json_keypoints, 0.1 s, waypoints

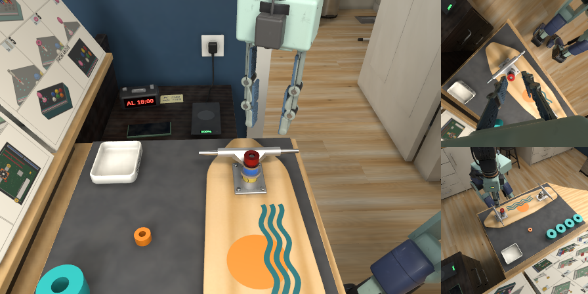R 391 -242 165, 0 0 -100, -75 66 0, 39. Base. Camera 603 149 466, -25 -73 -64, -95 32 0
{"arm": {"points": [391.0, -242.2, 284.7, 413.4, -261.2, 164.6, 368.6, -222.1, 164.8]}, "base": [0.0, 0.0, 0.000]}

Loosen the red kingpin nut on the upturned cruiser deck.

{"arm": {"points": [404.1, -240.5, 274.7, 406.5, -269.5, 154.5, 402.1, -210.2, 154.8]}, "base": [0.2, -0.1, 0.000]}
